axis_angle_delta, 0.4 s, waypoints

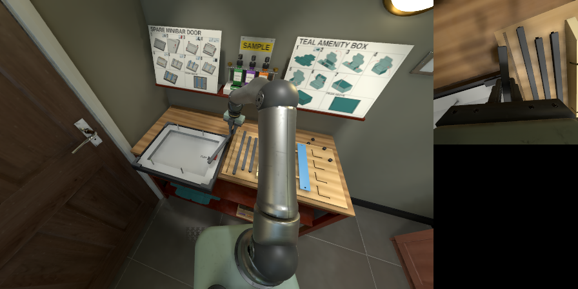R 636 11 93, 0 0 -100, -57 -82 0, 17. Base. Camera 10 145 698, 65 -4 -75, -6 -100 0

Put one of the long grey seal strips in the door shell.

position: 0.9 4.8 1.8; rotation: 0.04 0.03 -1.00 27.7; gripper: 0.0
base: 0.0 0.0 0.0
